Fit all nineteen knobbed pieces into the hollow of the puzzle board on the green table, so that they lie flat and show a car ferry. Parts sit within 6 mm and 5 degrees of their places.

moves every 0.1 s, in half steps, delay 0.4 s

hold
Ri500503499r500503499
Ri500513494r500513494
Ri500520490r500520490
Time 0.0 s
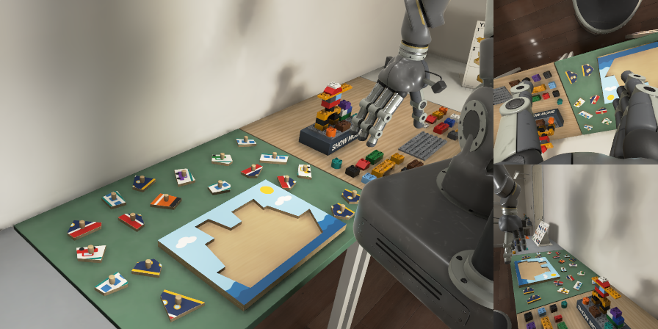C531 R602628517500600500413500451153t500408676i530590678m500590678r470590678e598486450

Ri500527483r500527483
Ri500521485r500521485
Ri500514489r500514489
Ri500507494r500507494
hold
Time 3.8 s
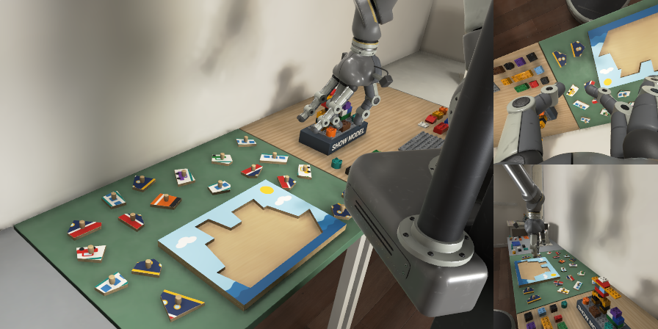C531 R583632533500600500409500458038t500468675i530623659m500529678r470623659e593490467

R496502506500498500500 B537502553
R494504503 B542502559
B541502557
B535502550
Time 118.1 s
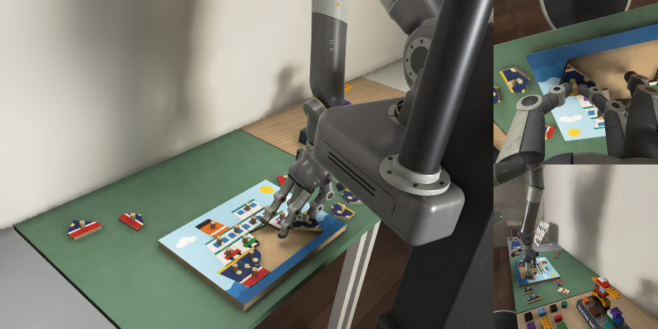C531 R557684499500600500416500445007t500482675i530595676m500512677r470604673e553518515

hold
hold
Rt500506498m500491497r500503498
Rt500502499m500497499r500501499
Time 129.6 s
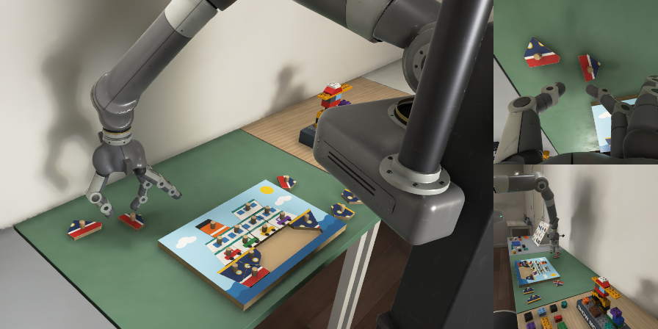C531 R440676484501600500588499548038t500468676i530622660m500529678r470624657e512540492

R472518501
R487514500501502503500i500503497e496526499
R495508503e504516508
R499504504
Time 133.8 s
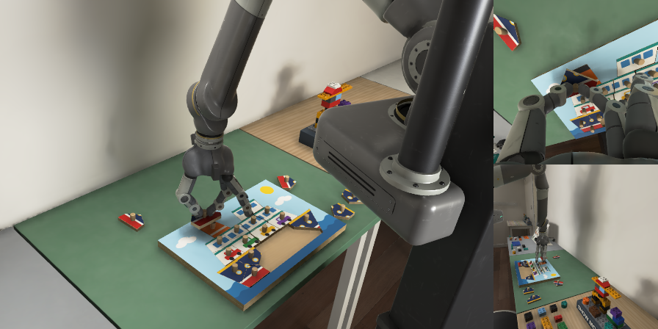C531 R501675486499600500594501535007t500483675i530607671m500514678r470599675e534512501

R620500502501498498500e608514562
R611502501e609516553
R599504501500498500500e593514537
R579508503e574516525
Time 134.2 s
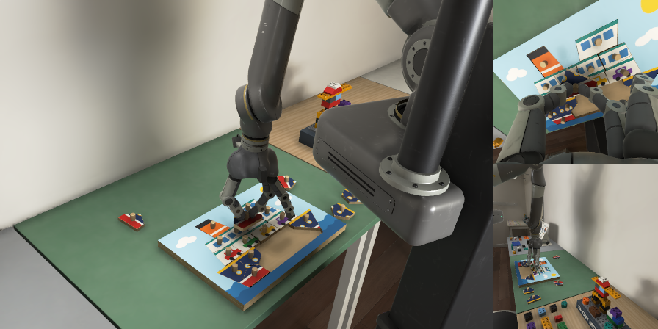C531 R526675486500600500593500536007t500483675i530607671m500514678r470599675e550512511

R556514502e554520520
R536518499e533524515
R519518500e517522512
R508516501e506520508
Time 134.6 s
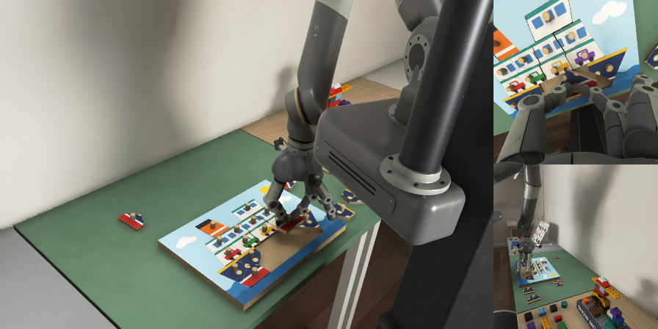C531 R549675487500600500593500537007t500483675i530608671m500514678r470599675e571516520

R502512501e500514506
R500508500e499514504
R500506500e499506504
hold
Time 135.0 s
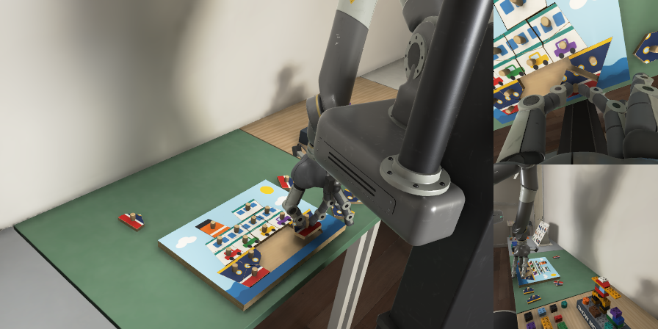C531 R556679487500600500593500537007t500483675i530608671m500514678r470599675e577521523

hold
hold
R499502502
R501506504500498500500
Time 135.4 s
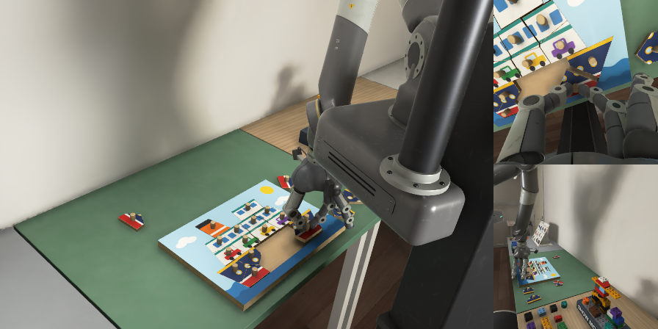C531 R556681487500600500593500537007t500483675i530608671m500514678r470599675e576522524

R501510504
R499512502
R502512501
R504510501
R506506502
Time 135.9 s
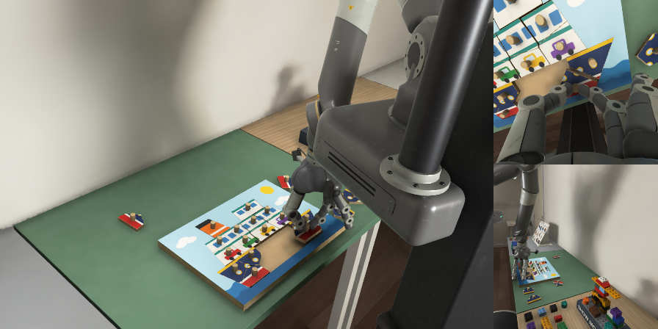C531 R556682488500600500593500538007t500483675i530608671m500514678r470599675e576523524

R506504502
R505502504
hold
R502500501
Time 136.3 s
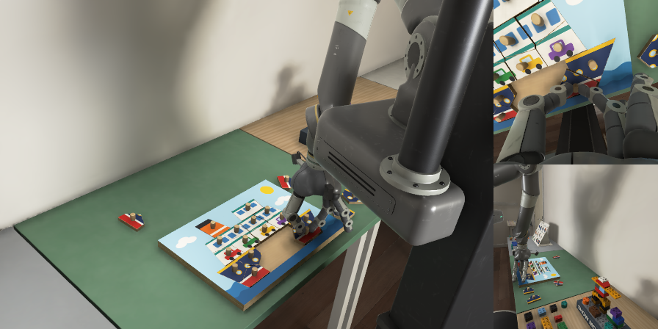C531 R557684488500600500593500538007t500483675i530608671m500514678r470599675e577526525

hold
hold
Rt500507497m500490496
R500498500t500502499m500496499
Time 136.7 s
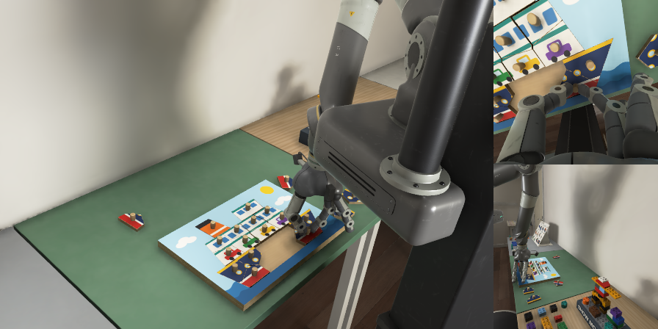C531 R557685488500600500593500538007t500483676i530608671m500514678r470599675e578526525

Rt500499500m500501500
Rt500498500m500502500
Rt500497500m500503500
R500498500t500496500m500504500
R500492500t500488500i500508494m500512500r500512492
R502482501i500507495m500512500r500515491
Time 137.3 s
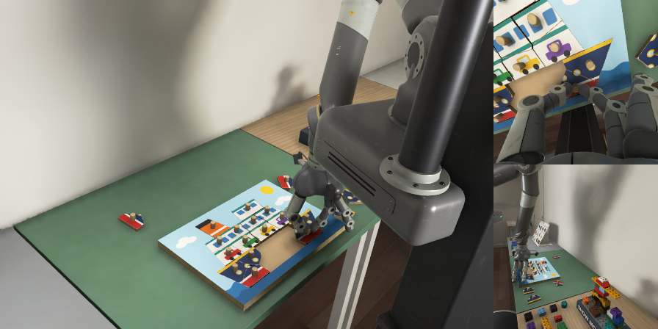C531 R557684488500600500593500538010t500482676i530608671m500515678r470599675e578526525

R506472508500504500500i500513490r500516490
R513468517500510500500r500514490
R527472532500520500500t500498500i500506495r500507494
R540480549500530500500i500505495m500501500r500505496
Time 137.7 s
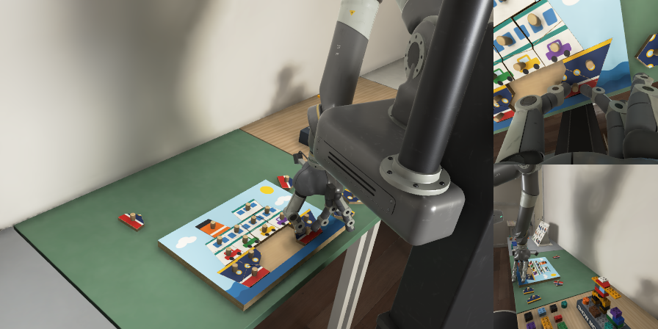C531 R557683488500600500593500538025t500475676i530610669m500523678r470605671e578523524

R555488569500542500500i500505496r500505496
R567496584500550500500
R570500587500552500500r500504496
R572500587500552500500
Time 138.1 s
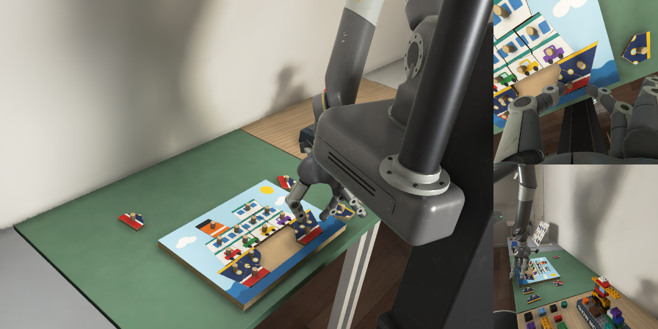C531 R562677494500600500596500527037t500469676i530620661m500529678r470619662e584514521

R571500589500554500500
R568500586500552500500
R561504577500546500500
R550510565501538498500
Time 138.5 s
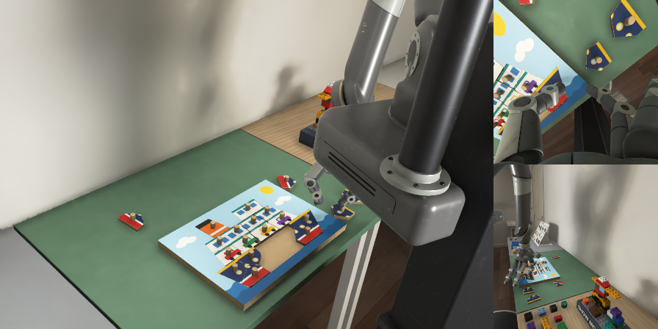C531 R576676512500600500599500489038t500469676i530625657m500529678r470623658e593509518

R537516548501528498500
R525518532501518498500
R517518518501510498500
R508516509501506498500
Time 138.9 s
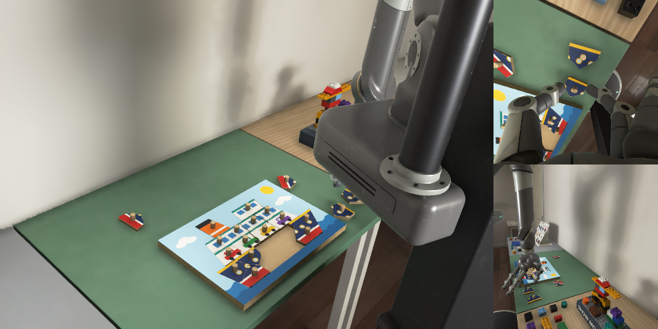C531 R591677530499600500588501453038t500469676i530625657m500529678r470624657e587510519

R501510503
R500504500
hold
hold
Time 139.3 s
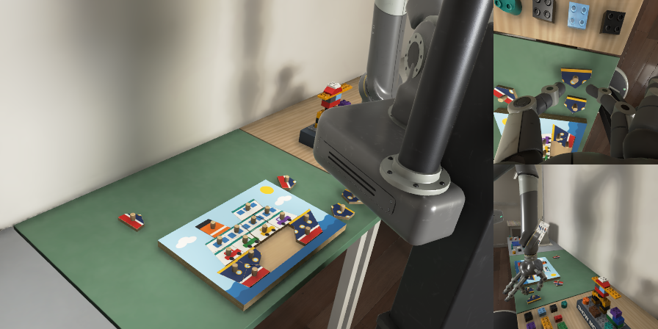C531 R596681536500600499582500442038t500469676i530625657m500529678r470624657e584515521

hold
R500510500t500505500m500495500
R500520500
R500524500t500505500m500495500
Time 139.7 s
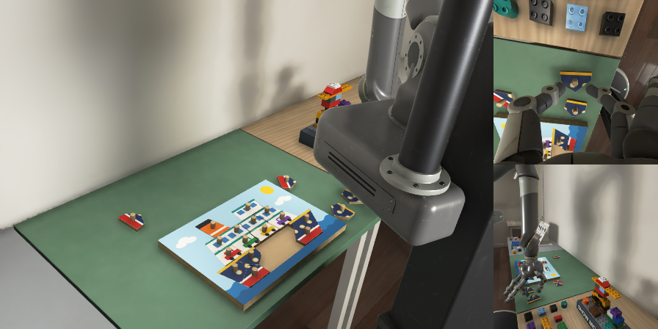C531 R596682536500600500581500442038t500469676i530625657m500529678r470624657e584515521

R499520502501500503500t500505500m500495500
R500514500t500505500m500495500
R502508501t500505500m500495500
R500504500t500505500m500495500
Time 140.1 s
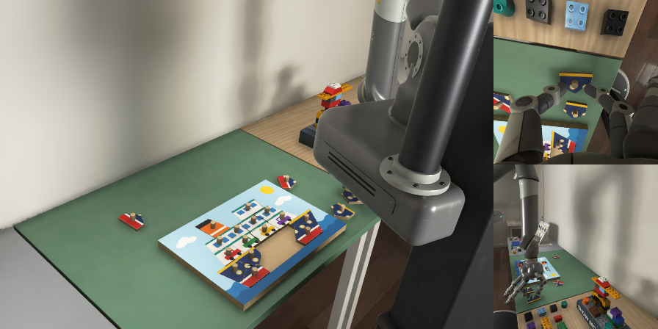C531 R596685536500600500581500442029t500473676i530625657m500525678r470624657e587518523

Rt500505500m500495500
Rt500505500m500495500
R500500500t500505500m500495500
Rt500505500m500495500
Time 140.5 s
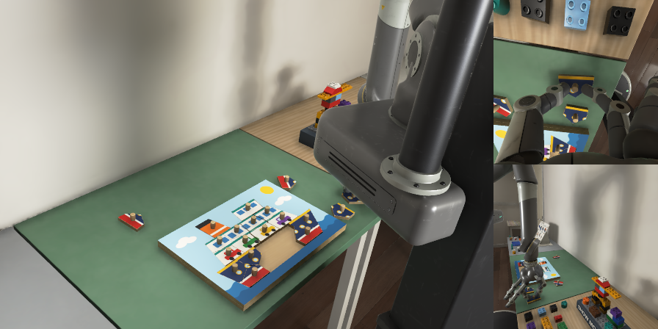C531 R596687536499600500581501442018t500478676i530625657m500519678r470624657e591520524

Rt500502499m500496498
R500494500t500505498i500496503m500491496r500496504
R498486499t500508496i500493506m500486493r500493506
R496476494500496500500t500509496i500493506m500485494r500493506
R488468485500490500500t500509496i500492506m500485494r500492506
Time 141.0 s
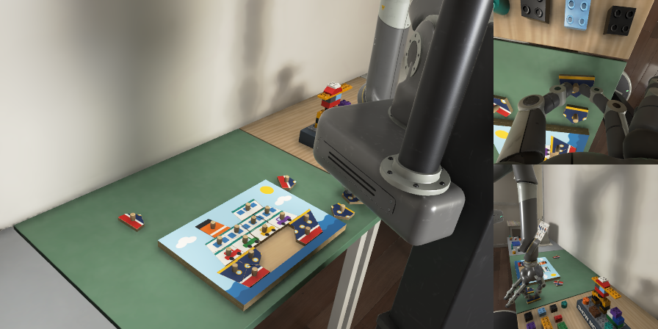C531 R596687536499600500581501442009t500483676i530625657m500515679r470624657e591520524

R473464472500478500500i500492506r500492506
R458462461500466500500i500492506r500492506
R443468445500454500500i500492505r500492505
R429476430498446499500i500492505r500492505
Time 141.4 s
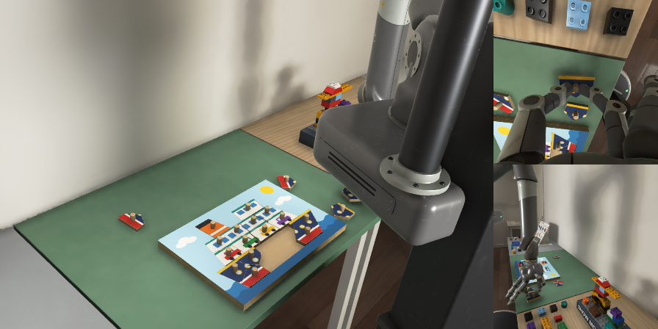C531 R595684536499600500583501444007t500484675i530618663m500514678r470618663e589516522

R423486421498440499500i500493504r500493504
R417494420500436500500i500493504r500493504
R415500419500434500500
R416500417499434502500i500495502r500495502
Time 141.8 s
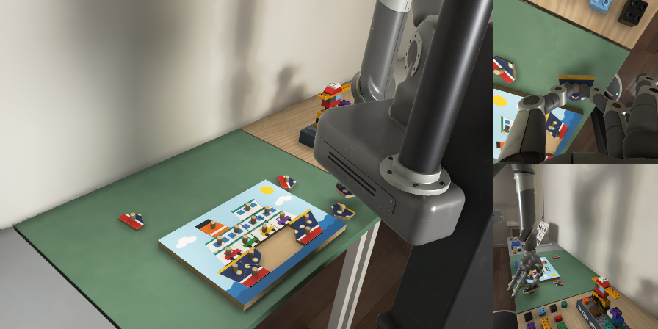C531 R585676525500600500595501470007t500484675i530608670m500514678r470608670e589508517

R416500417499434502500
R419500420500436500500i500497501r500496501
R429502430500444500500i500497501r500496501
R439506442499454502500
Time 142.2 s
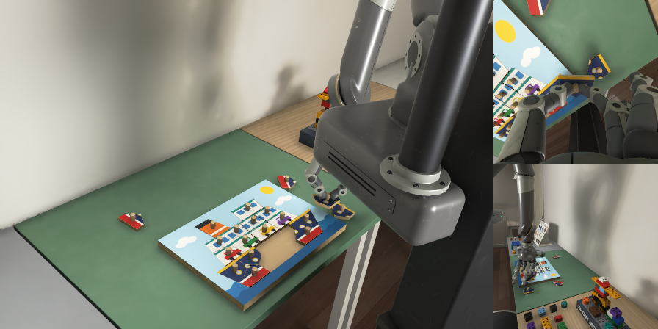C531 R567675508500600500598500520007t500484675i530600674m500514678r470601674e581509518

R456510456497466501500
R470514469498476499500e457522496
R483518482500486500500e477524505
R492518493499494502500e491522508
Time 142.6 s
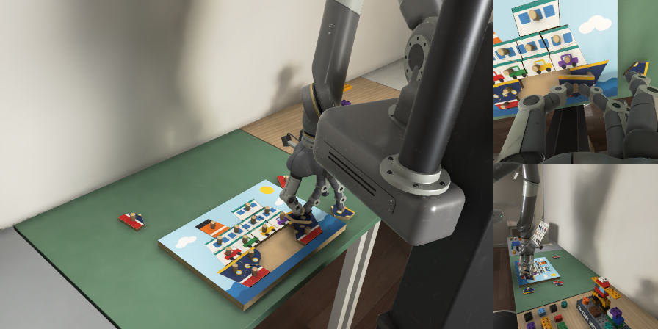C531 R549675491500600501579500561007t500484675i530596675m500514678r470595676e562512516

R499514497e496518505
R500510500500500500500e502514507
R500506500e503510505
R500504500e501506503
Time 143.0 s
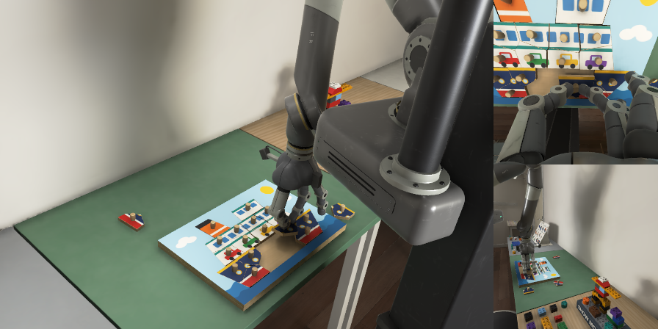C531 R544679485500600500568500574007t500484675i530595676m500514678r470594676e555517516

Re500504500
hold
hold
R499502502
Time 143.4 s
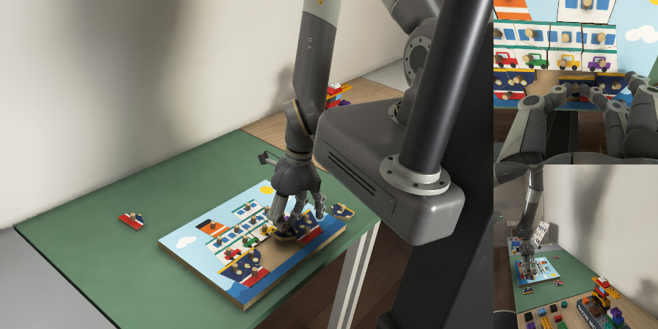C531 R543681485500600500568500574007t500484675i530595676m500514678r470594676e555519517

R499506504
R499510502
R500512500
R499512502
R501510504
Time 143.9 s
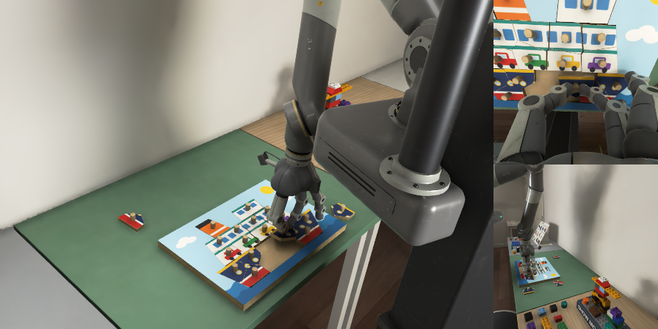C531 R543681485500600500568500574007t500484675i530595676m500514678r470594676e554519517

R501506509
R503504509
R504502508
R503500505
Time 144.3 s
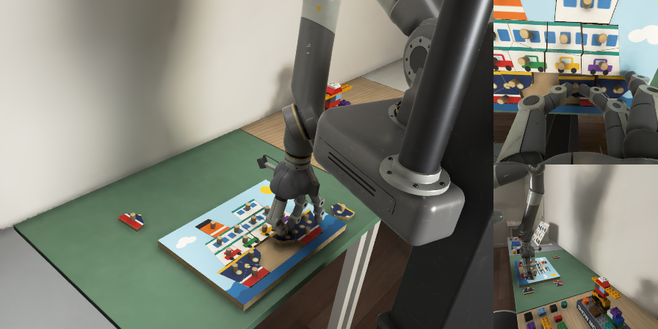C531 R543684486500600500568501574007t500484675i530595676m500514678r470594676e554522518

hold
hold
Rt500507498m500489496
R500498500t500502499m500496499
